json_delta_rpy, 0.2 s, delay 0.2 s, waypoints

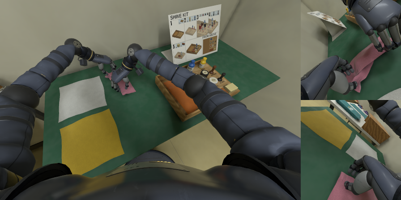R 518 138 39, 0 2 -100, -37 93 2, 24, tips 15 27 124, 21 67 125, 4 66 125, -12 67 121, -28 69 109. L 655 232 38, 0 -1 -100, -37 93 -1, 25, tips 15 -27 125, 21 -67 125, 4 -66 125, -13 -67 122, -27 -68 109. Base. Head -3 57. Camera 120 -3 526, 54 -3 -84, -5 -100 0

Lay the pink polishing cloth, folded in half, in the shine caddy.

{"right": {"position": {"x": 0.3, "y": -1.6, "z": 20.3}, "rotation": {"roll": 0.2, "pitch": 0.2, "yaw": 0.0}, "grip": 0.26, "thumb": {"thumb_x": -0.1, "thumb_y": 0.0, "thumb_z": -0.6}, "index": {"index_x": 0.4, "index_y": 0.2, "index_z": -0.2}, "middle": {"middle_x": -0.1, "middle_y": 1.3, "middle_z": 0.2}, "ring": {"ring_x": 0.2, "ring_y": 0.2, "ring_z": -0.2}, "little": {"little_x": 0.1, "little_y": 0.2, "little_z": 0.0}}, "left": {"position": {"x": 0.9, "y": -1.3, "z": 20.3}, "rotation": {"roll": 0.2, "pitch": 0.3, "yaw": -0.3}, "grip": 0.27, "thumb": {"thumb_x": -0.1, "thumb_y": -0.1, "thumb_z": 0.0}, "index": {"index_x": 0.1, "index_y": 0.3, "index_z": 0.5}, "middle": {"middle_x": 0.0, "middle_y": 0.1, "middle_z": 0.0}, "ring": {"ring_x": 0.0, "ring_y": 1.5, "ring_z": 0.2}, "little": {"little_x": 0.1, "little_y": -0.1, "little_z": 0.0}}, "head": {"pan": -0.1, "tilt": -0.1}}
